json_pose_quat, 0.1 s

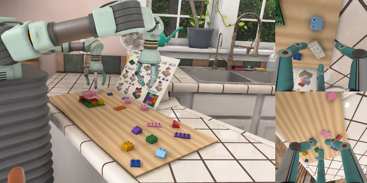R 551 -319 193, 0 0 -100, 57 -82 0, 26, tips 0 -21 146, 18 10 147, -18 11 147. L 625 214 59, 0 0 -100, -47 88 0, 85, tips 0 51 147, 44 -25 147, -44 -25 147. Base. Camera -137 -999 442, 65 70 -28, 74 -67 5
{"right": {"position": [0.551, -0.319, 0.193], "rotation": [0.000, -0.955, -0.297, 0.001], "gripper": 0.026, "thumb": [0.000, -0.021, 0.146], "index": [0.018, 0.010, 0.147], "middle": [-0.018, 0.011, 0.147]}, "left": {"position": [0.625, 0.214, 0.059], "rotation": [0.001, 0.244, -0.970, 0.000], "gripper": 0.085, "thumb": [0.000, 0.051, 0.147], "index": [0.044, -0.025, 0.147], "middle": [-0.044, -0.025, 0.147]}, "base": [0.000, 0.000, 0.000]}

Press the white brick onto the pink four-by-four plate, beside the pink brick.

{"right": {"position": [0.551, -0.318, 0.193], "middle": [-0.018, 0.011, 0.146]}, "left": {"position": [0.625, 0.214, 0.058], "gripper": 0.086}}
